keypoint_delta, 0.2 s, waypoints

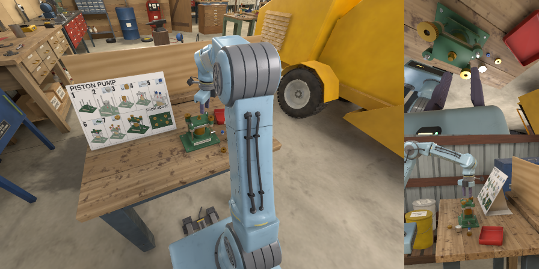R 20 383 589, 0 100 1, 45 -1 89, 38. Base. Camera 572, 0 69 73, 100 0 0

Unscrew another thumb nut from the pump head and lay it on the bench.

R476495493481499515518499486 B501500500
